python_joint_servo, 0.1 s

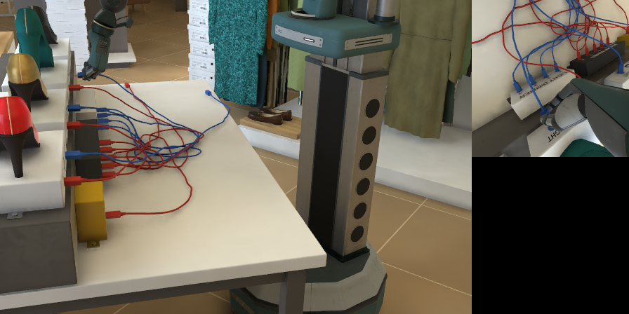R joints 22 52 83 21 -111, 657 -283 159, 27 -72 -64, 27 70 -67, 1, tips 15 36 124, 16 59 126, 7 45 63. Torso joints 699. Base. Camera 1215 1303 628, -52 -75 -41, -83 56 2
arm.servo_j([0.387, 0.913, 1.450, 0.362, -1.934])
arm.gripper.move(0.001)
arm.move_thumb(0.015, 0.036, 0.124)
arm.move_index(0.016, 0.059, 0.126)
arm.move_middle(0.007, 0.045, 0.063)
torso.move(0.699)
base.move(0.000, 0.000, 0.000)

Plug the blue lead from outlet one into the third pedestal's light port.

arm.servo_j([0.386, 0.914, 1.448, 0.361, -1.939])
arm.gripper.move(0.000)
arm.move_thumb(0.016, 0.045, 0.122)
arm.move_index(0.017, 0.050, 0.123)
